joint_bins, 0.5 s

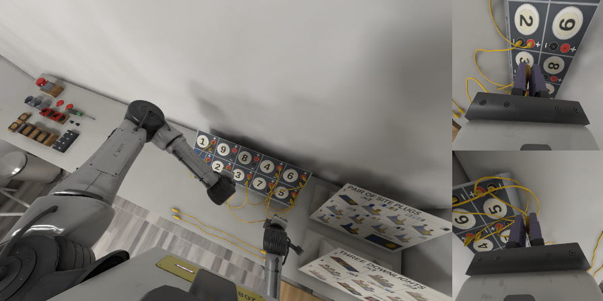R joints -34 0 -12 126 -23 -74 -70, 245 -207 151, 38 -21 -90, -91 10 -40, 11. L joints 67 21 -120 122 29 -89 19, 344 74 225, 44 10 -89, 89 -16 42, 11. Torso joints 590. Base. Head 20 69. Camera 212 19 913, 34 12 -93, 34 -94 0

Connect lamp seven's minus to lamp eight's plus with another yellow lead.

137 151 139 127 207 171 125 0 135 135 145 113 94 194 123 0 128 128 128 128 128 128
